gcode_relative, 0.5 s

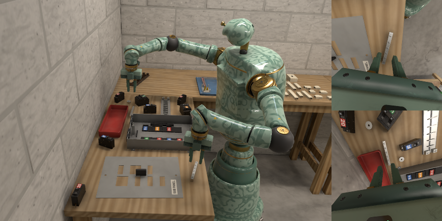R 612 -219 1014, 1 0 -100, -96 27 0, 24. L 405 352 934, 1 -1 -100, -88 47 -1, 31. Base. Camera 759 1235 1661, -21 -86 -47, -98 21 4

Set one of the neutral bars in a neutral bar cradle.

T2 G91 G1 X-0.8 Y-0.9 Z-48.5 A-0.4 B-0.9 C0.0 S30.7
